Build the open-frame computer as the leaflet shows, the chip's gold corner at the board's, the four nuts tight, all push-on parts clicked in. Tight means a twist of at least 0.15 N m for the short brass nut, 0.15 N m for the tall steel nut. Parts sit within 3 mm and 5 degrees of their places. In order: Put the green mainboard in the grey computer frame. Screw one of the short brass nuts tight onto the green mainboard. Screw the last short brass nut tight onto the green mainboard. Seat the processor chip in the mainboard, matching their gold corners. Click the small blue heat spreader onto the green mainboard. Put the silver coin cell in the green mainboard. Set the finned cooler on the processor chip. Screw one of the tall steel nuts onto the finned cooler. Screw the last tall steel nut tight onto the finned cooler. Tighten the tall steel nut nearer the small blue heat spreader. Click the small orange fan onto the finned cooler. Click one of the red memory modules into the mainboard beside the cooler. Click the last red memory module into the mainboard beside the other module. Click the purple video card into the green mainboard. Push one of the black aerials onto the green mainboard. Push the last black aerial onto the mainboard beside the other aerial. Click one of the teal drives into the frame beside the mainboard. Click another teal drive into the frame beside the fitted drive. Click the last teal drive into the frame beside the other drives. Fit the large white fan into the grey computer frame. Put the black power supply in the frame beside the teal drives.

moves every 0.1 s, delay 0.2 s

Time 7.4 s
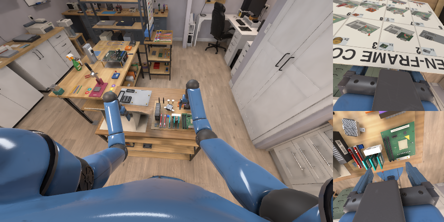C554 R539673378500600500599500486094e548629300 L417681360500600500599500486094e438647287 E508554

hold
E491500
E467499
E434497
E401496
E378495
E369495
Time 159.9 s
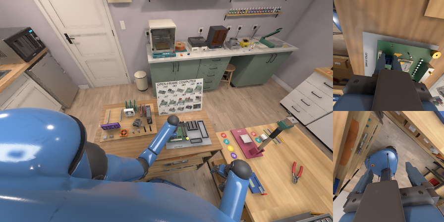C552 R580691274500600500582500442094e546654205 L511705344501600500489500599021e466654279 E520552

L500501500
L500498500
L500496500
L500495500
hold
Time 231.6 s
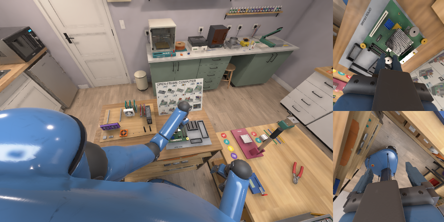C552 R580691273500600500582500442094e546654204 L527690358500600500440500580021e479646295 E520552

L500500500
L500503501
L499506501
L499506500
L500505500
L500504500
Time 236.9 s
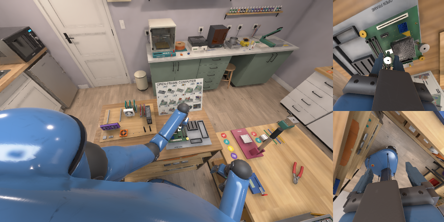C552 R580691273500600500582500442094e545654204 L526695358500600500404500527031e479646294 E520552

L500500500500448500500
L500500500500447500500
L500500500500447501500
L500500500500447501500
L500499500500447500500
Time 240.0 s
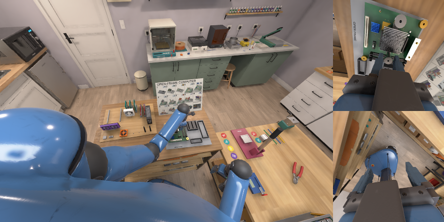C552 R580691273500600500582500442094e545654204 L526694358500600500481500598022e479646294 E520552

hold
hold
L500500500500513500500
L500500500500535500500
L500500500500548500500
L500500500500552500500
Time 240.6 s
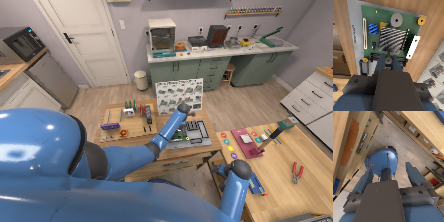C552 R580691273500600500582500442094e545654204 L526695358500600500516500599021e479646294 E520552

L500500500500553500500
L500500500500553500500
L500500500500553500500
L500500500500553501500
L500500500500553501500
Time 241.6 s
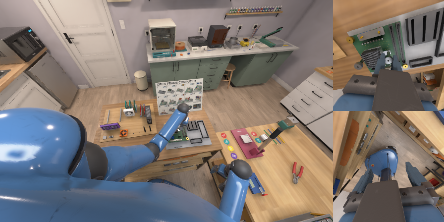C552 R580691273500600500582500442094e545654204 L526695358500600500586500449021e479646294 E520552

L500500500500553500500
L500500500500553500500
L500500500500553500500
L500500500500553500500
L500500500500553500500
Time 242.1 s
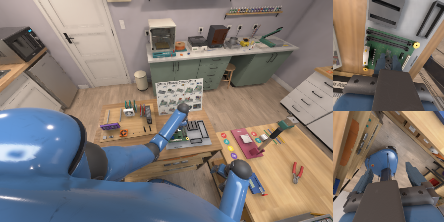C552 R580691273500600500582500442094e546654204 L527695358500600500491500400021e479646294 E520552

L500500500500553500500
L500500500500553500500
L500500500500553500500
L500500500500553500500
L500500500500553500500
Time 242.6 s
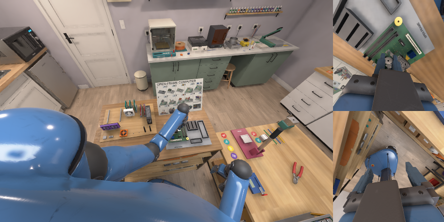C552 R580691273500600500582500442094e545654204 L527695358500600500415500448021e479646294 E520552

L500500500500553500500
L500500500500552500500
L500500500500540500500
L500500500500519500500
hold
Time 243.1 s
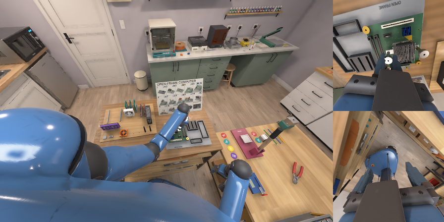C552 R580691273500600500582500442094e546654204 L527695358500600500409500541021e479646294 E520552

hold
L500500500500500500510
L500500500500500500509
hold
hold
L500499500500496500500
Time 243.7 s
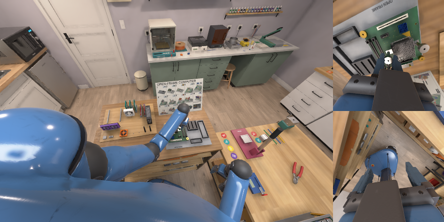C552 R580691273500600500582500442094e545654204 L526695358500600500409500542030e479646294 E520552

L500499500500477500500
L500500500500457500500
L500500500500449500500
L499499500500448500500
L499499500500447500500
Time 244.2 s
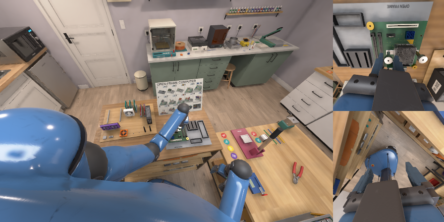C552 R580691273500600500582500442094e545654204 L527695358500600500402500478030e479646294 E520552

L500500500500447500500
L500500500500447500500
L500500500500447500500
L500500500500447500500
L500500499500447500500
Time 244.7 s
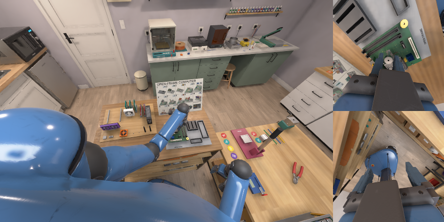C552 R580691273500600500582500442094e545654204 L526695358500600500458500409030e479646294 E520552

L500500499500447500500
L500500500500447500500
L500500500500447500500
L500499500500447500500
L500499500499447500500
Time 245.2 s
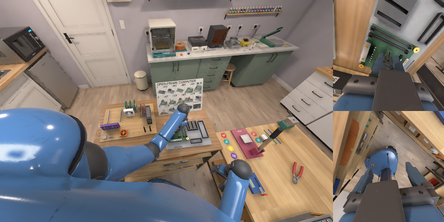C552 R580691273500600500582500442094e546654204 L526695358500600500556500417030e479646294 E520552

L500500500500447500500
L500500500500447500500
L500500500500448500500
L500500500500447500500
L500500500500447500500
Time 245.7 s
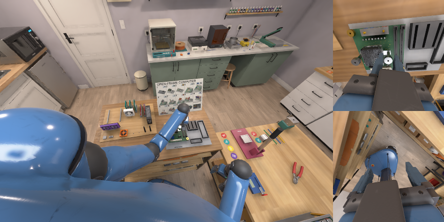C552 R580691273500600500582500442094e545654204 L526695358500600500600500505030e479646294 E520552

L500499500500447500500
L500499500500447500500
L500499500500447500500
L500500500500447500500
L500500500501447500500
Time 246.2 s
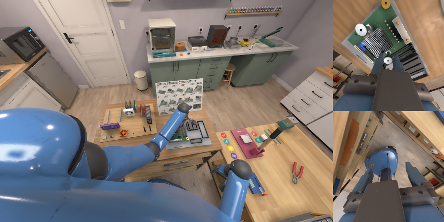C552 R580691273500600500582500442094e545654204 L526695358500600499538501592030e479646295 E520552

L500500500501451500500
L500500499500470500500
hold
L500499500500499500500
L500499500500500500470
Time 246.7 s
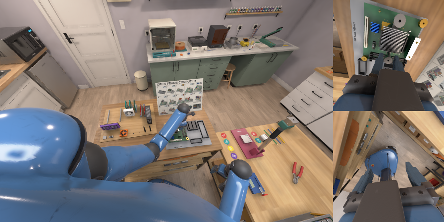C552 R580691273500600500582500442094e546654204 L527695358500600500482500598030e479646294 E520552

hold
hold
hold
hold
hold
L499500500500504500500
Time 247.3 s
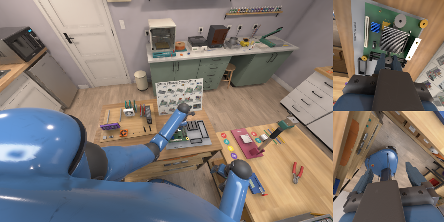C552 R580691273500600500582500442094e545654204 L527694358500600500481500598021e479646295 E520552

L499500500500523500500
L499500500500543500500
L500500500500551500500
L500500500500552500500
L500500500500553500500
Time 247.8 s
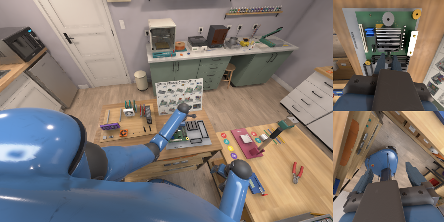C552 R579691273500600500582500442094e545654204 L526695358500600500526500596021e479646294 E520552

L500500500500553500500
L500500500500553500500
L500500500500553500500
L500500500500553500500
L500500501500553500500
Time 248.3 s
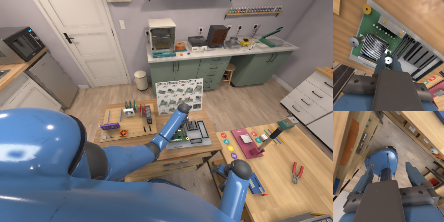C552 R580691273500600500582500442094e545654204 L527695358500600500596500528021e479646294 E520552

L500500501500553500500
L500500500500552500500
L500500500500553500500
L500500500500553500500
L500500500500553500500
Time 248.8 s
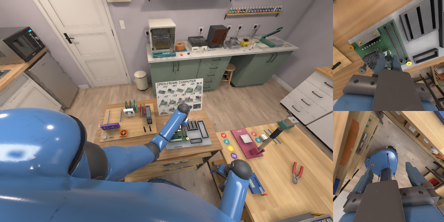C552 R580691273500600500582500442094e546654204 L526695358500600500566500425021e479646294 E520552

L500500500500553500500
L500500500500553500500
L500500500500553500500
L500500500500553500500
L500500500500552501500
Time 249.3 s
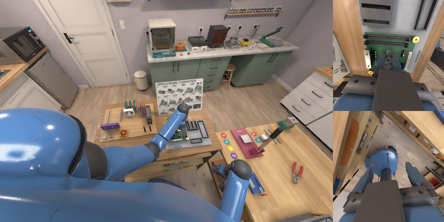C552 R580691273500600500582500442094e546654204 L526695358500600500480500402021e479646294 E520552

L500500500500552500500
L500500500500553500500
L500500500500553500500
L500500500500553500500
L500500500500553500500
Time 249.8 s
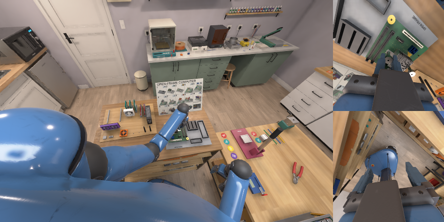C552 R580691273500600500582500442094e545654204 L526695358500600500403500475021e479646294 E520552

L500500500500549500500
L500500500500531500500
hold
hold
hold
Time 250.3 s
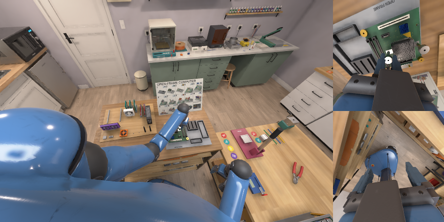C552 R580691273500600500582500442094e545654204 L527695358500600500409500542021e479646294 E520552

L500500500500500500510
L500500500500500500509
hold
hold
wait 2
L499499500500488500500
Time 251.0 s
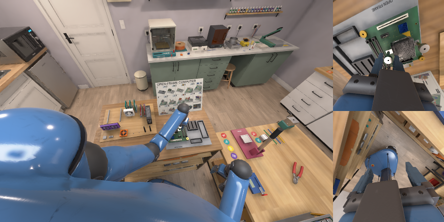C552 R580691273500600500582500442094e545654204 L527695358500600500409500542030e479646294 E520552

L499499500500466500500
L500500500500451500500
L500500500500448500500
L500500500500447500500
L500500499500447500500
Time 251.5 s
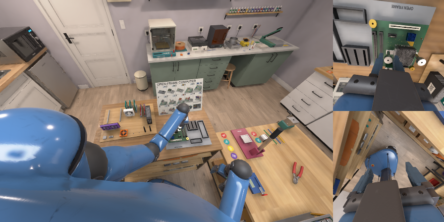C552 R580691273500600500582500442094e545654204 L526695358500600500405500469030e479646294 E520552

L500500499500447500500
L500499500500447500500
L500499500500447500500
L500500500500447500500
L500500500500447500500
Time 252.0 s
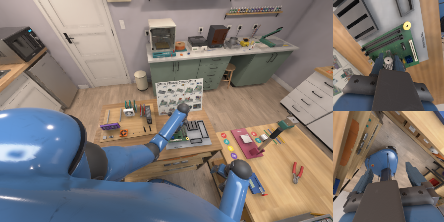C552 R580691273500600500582500442094e546654204 L526695358500600500478500402030e479646294 E520552

L500500500500447500500
L500500500500448500500
L500500500500448500500
L500499500500447500500
L500499500500447500500
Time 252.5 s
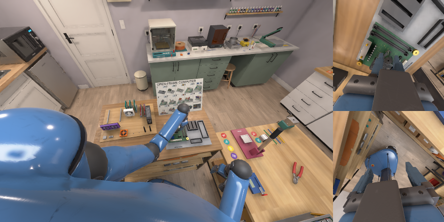C552 R580691273500600500582500442094e545654204 L526695358500600500572500430030e479646294 E520552

L500500500500447500500
L500500499500447500500
L500500500500447500500
L500500500500447499500
L500499500500447499500
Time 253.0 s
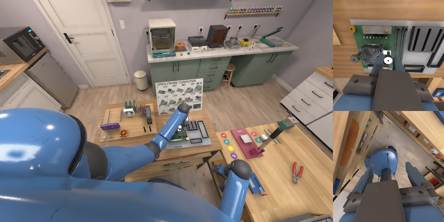C552 R580691273500600500582500442094e545654204 L526695358499600500599501515030e479646294 E520552

L499499500500448500500
L500500500500447500500
L500500500500447500500
L500500500500447500500
L500500500500447500500
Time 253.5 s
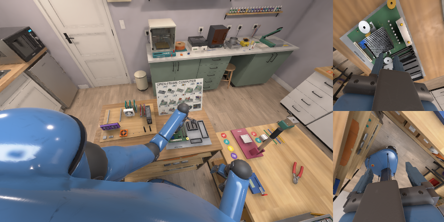C552 R580691273500600500582500442094e545654204 L526695358500600500538500592030e479646294 E520552

L500500499500460500500
L500499499500481500500
hold
L500500500
L500500500500501500470
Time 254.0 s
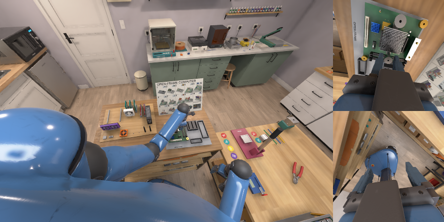C552 R580691273500600500582500442094e546654204 L526695358500600500481500598030e479646294 E520552

hold
hold
hold
hold
hold
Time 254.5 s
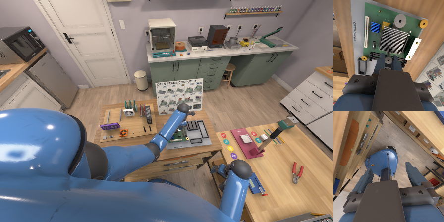C552 R580691273500600500582500442094e545654204 L526695358500600500482500598020e479646294 E520552

L500500500500512500500
L500500500500534500500
L500500500500548500500
L500500500500552500500
L500500500500553500500
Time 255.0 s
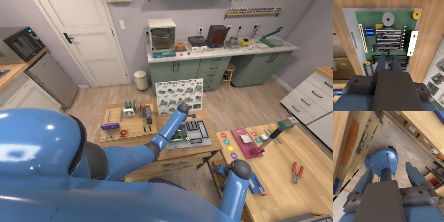C552 R580691273500600500582500442094e545654204 L527695358500600500535500594020e479646294 E520552

L500500500500553500500
L500500500500553500500
L500500500500553500500
L500500500500553500500
L500500500500553500500
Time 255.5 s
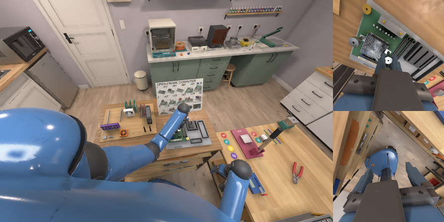C552 R580691273500600500582500442094e546654204 L527695358500600500596500528020e479646294 E520552

L500500500500553500500
L500500500500553500500
L500500500500553500500
L500499500500553500500
L500499500500553500500
